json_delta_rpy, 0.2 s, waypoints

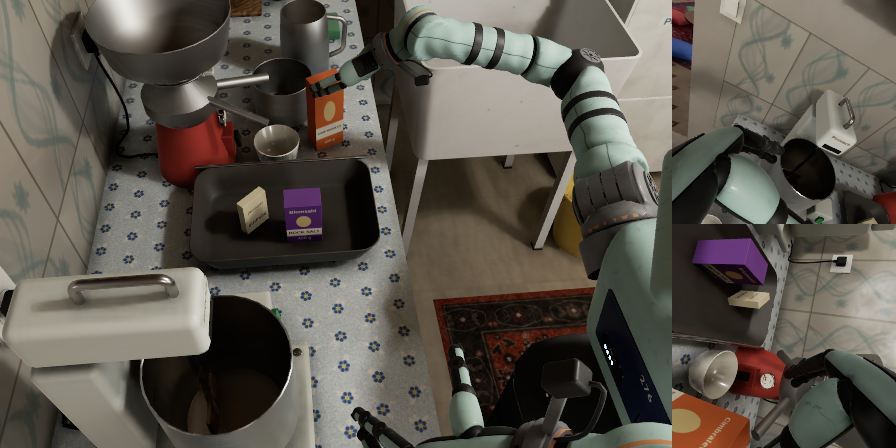R 442 -636 224, 39 -61 -69, 84 54 0, 81, tips 13 -11 103, 17 89 104, 4 89 105. L 443 84 463, 20 -89 -40, -85 -37 39, 81, tips 13 10 103, 18 -89 104, 3 -89 105. Camera 525 281 950, -6 -62 -79, -100 9 0

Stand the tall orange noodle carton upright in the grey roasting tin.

{"right": {"position": {"x": -4.7, "y": -23.2, "z": 4.9}, "rotation": {"roll": -0.6, "pitch": -0.4, "yaw": -7.0}, "thumb": {"thumb_x": -0.3, "thumb_y": -0.6, "thumb_z": 0.0}, "index": {"index_x": 0.0, "index_y": 0.2, "index_z": 0.5}, "middle": {"middle_x": 0.1, "middle_y": 0.2, "middle_z": 0.0}}, "left": {"position": {"x": 0.2, "y": -0.1, "z": 0.0}, "rotation": {"roll": 0.1, "pitch": 0.0, "yaw": 0.0}}}
